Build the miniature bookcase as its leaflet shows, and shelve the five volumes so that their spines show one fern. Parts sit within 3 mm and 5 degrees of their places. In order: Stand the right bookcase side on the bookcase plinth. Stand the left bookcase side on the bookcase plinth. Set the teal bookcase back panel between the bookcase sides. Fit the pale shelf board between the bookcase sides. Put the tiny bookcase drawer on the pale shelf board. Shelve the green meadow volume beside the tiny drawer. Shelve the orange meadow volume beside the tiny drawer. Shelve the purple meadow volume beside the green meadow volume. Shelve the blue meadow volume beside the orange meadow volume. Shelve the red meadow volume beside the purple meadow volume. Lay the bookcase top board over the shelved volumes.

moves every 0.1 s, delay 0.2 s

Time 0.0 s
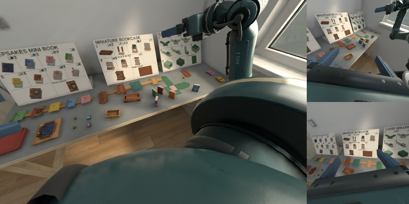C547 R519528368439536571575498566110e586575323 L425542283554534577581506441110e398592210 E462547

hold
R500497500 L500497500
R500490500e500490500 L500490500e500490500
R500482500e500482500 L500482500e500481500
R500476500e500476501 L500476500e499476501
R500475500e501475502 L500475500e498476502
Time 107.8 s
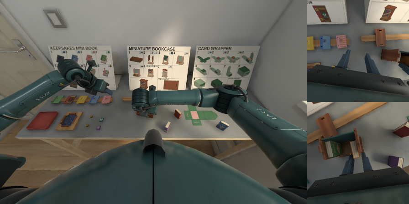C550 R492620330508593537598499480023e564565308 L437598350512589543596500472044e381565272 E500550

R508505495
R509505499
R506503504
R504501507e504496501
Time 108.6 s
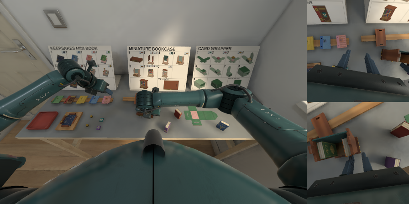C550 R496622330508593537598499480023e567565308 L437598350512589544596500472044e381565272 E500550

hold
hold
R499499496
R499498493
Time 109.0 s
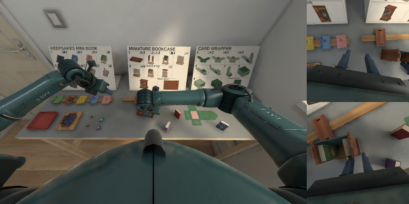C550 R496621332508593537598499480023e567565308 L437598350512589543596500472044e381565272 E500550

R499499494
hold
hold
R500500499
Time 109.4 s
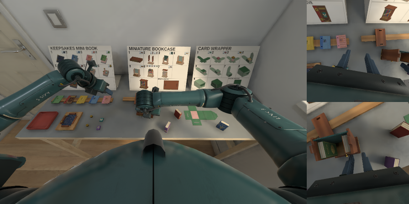C549 R496621330508593537598499480023e567565308 L437598350512589543596500472044e381565272 E500550

L501500500500500500490
R499497495 L508499496500501500500
R500492490500499500517 L518498491499502500500
R509482482500498501500 L532498483499503500500
R522474478500496500500 L544499477499504500500
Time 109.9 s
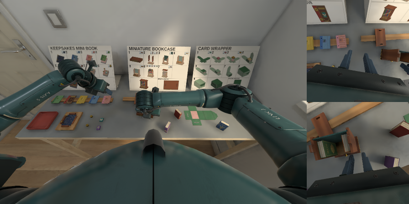C550 R496621329508593537598499480023e567565308 L439598350512589543596500472034e381565272 E500550

R534469487501493500500 L551501473499504501500
R540469502502490500500 L551502472498505501500
R540474522502488500500 L550505473498505500500
R536480536502486500500 L550507473498505500500
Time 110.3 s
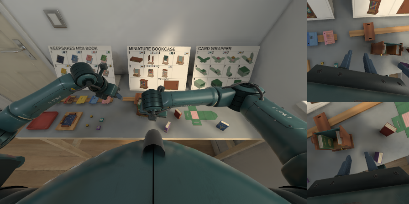C549 R504611322505592538599500486040e576561308 L455597341514590541594501467034e387569278 E500550

R534483543503485500500 L550510473498505501500
R535484544503485500500 L550511473499505501500
R539487540503485500500 L549513473499505500500
R540491535503485500500 L549515473499505500500e538513515
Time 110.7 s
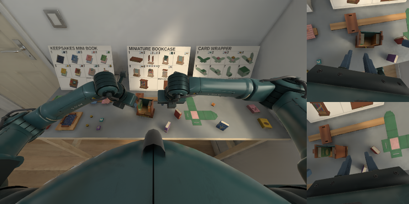C550 R519602335497591541600500506040e596553302 L476600330516591538592501460034e400576287 E500550

R534495525503488500500 L548518474498504500500e536504517
R524497516502492500500 L546521475498504500500e536504513
R512499508501496500500 L544524476499505500500e537508508
L541525477499505500500e535505508
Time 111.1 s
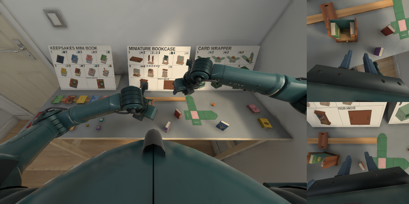C549 R534598349488590543597500526040e609548294 L496606319518592535589501454034e415581294 E500550

R500500500 L532520482499503500500e527501507
L522513488499502500500
L511506494
hold
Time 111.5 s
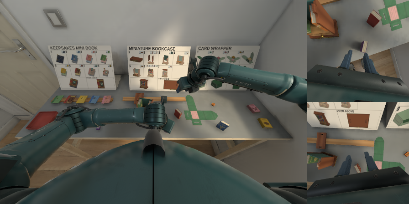C550 R537597351487589543596500529040e611548292 L513616310519593533586500449034e430582297 E500550

L500500500
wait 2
L501503502
L503507504
L503514504
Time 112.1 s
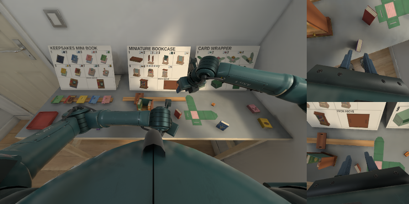C549 R537597351487589543596500529040e611548292 L516617308519593532586500448034e432583297 E500550

L501518501
L499519500
L499516500
L500511500
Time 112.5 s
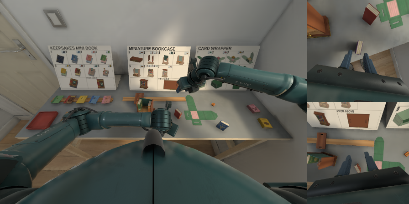C550 R537597351487589543596500529040e611548292 L517623309519593532586500449034e432584296 E500550

L500507499
L500503500
L500501500
hold
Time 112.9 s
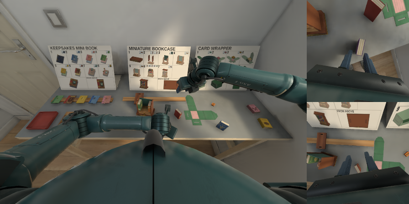C550 R537597351487589543596500529040e611548292 L517628309519593532586500449034e432586295 E500550

L500500500500500500476
hold
hold
hold
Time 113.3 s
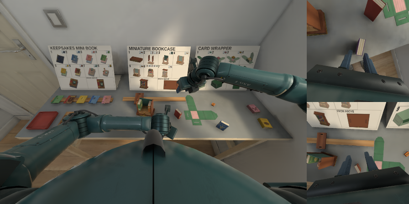C550 R537597351487589543596500529040e611548292 L517628309519593532586500449032e432586295 E500550

hold
L500500500500500500495
L500498500
L500492500
L501483500
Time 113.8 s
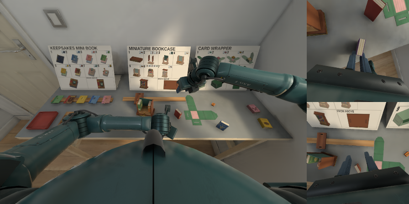C550 R537597351487589543596500529040e611548292 L517628309519593532586500449014e432586295 E500550

L501475500
L500471500
L500480500
hold
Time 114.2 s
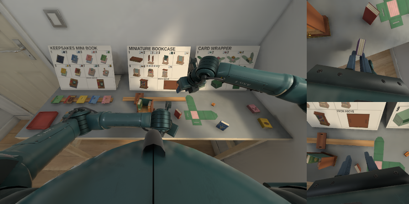C550 R537597351487589543596500529040e611548292 L517620309519593532586500449014e432584296 E500550

hold
hold
L493497503500498500500
L485493506500496500500
L473490511500493500500
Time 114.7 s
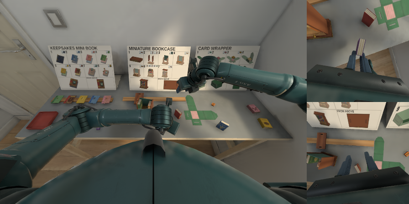C550 R537597351487589543596500529040e611548292 L517617309519593532586500449014e433583298 E500550

L464489514500490500500
L458491516500488500500
L456495517500488500500
L455500517500488500500
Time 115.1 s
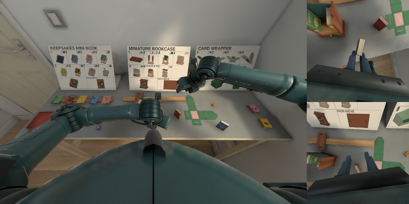C550 R537597351487589543596500529040e611548292 L505612314516593534591500459014e425581297 E500550

L457503517500488500500
L464507517500490500500
L473510517500492500500
L485510513
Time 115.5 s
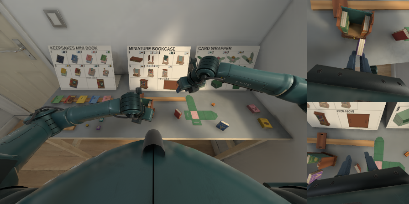C549 R537597351487589543596500529040e611548292 L487613321510593536597499475014e410579292 E500550

L496507509
L500504504
hold
hold
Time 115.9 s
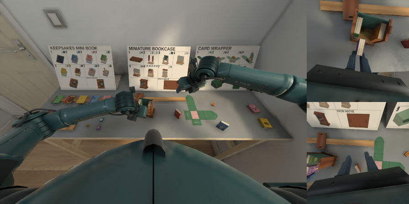C550 R537597351487589543596500529040e611548292 L481616326508593536598499480014e404578289 E500550

hold
L501500502
L501499504
L502499507
L502500509500501500500
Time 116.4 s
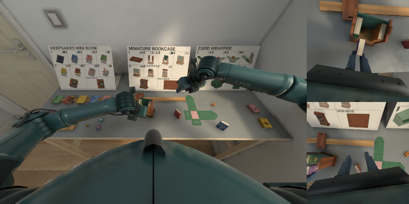C549 R537597351487589543596500529040e611548292 L482616326508593536598499480014e405578289 E500550

L502500511
L502500512
L502500512
L502501512
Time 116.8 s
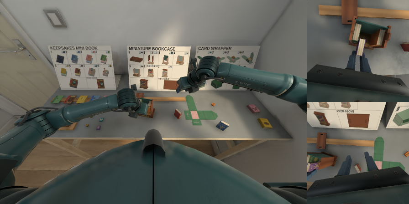C550 R537597351487589543596500529040e611548292 L482616330508593536598499479014e406578290 E500550

L501501510
L500500507
hold
hold
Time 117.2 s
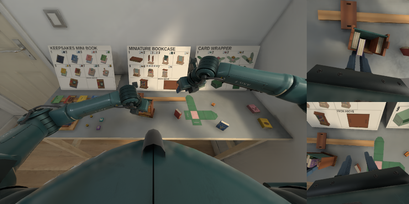C550 R537597351487589543596500529040e611548292 L483617335508593536598499479014e407577292 E500550

hold
L500501500
L500502501
L500503500
L501502500
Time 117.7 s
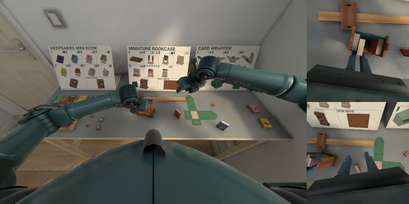C550 R537597351487589543596500529040e611548292 L483617335509593536598499479014e407577292 E500550

hold
L500501500500500500515
L500501500500500500507
hold
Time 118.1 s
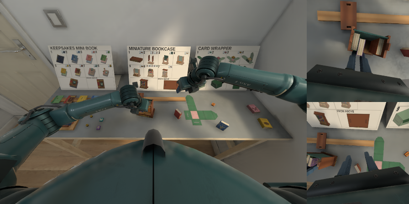C549 R537597351487589543596500529040e611548292 L483617335509593536598499479015e407577292 E500550

hold
hold
L499499496
L498500492
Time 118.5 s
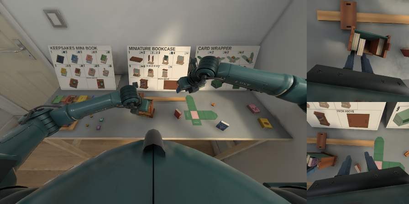C550 R537597351487589543596500529040e611548292 L483618335509593536598499479021e407577292 E500550

L498503491
L498506494
L499505497
hold
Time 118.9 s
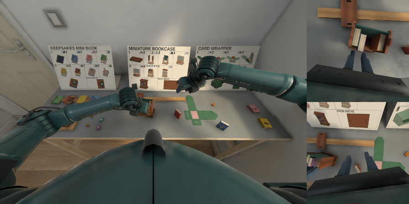C549 R537597351487589543596500529040e611548292 L482618333509593536598499479021e407578291 E500550

hold
L500500500500500500480
hold
hold
hold
